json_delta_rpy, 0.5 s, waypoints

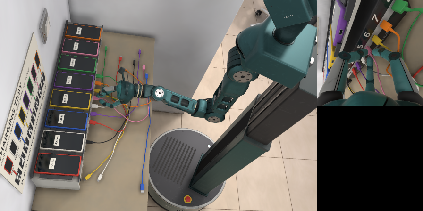R 528 162 65, 76 37 -53, -48 -23 -84, 14, tips 0 -15 152, 13 8 152, -14 8 152. Base. Camera 205 733 1228, 7 -49 -87, -89 -41 17

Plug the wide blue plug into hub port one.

{"arm": {"position": {"x": -9.3, "y": -3.7, "z": 19.9}, "thumb": {"thumb_x": 0.0, "thumb_y": 0.6, "thumb_z": 0.8}, "index": {"index_x": -0.5, "index_y": 0.3, "index_z": -0.4}, "middle": {"middle_x": 0.2, "middle_y": -0.3, "middle_z": 0.1}}, "base": {"forward": -0.1, "left": 0.0, "turn_left": 0.0}}
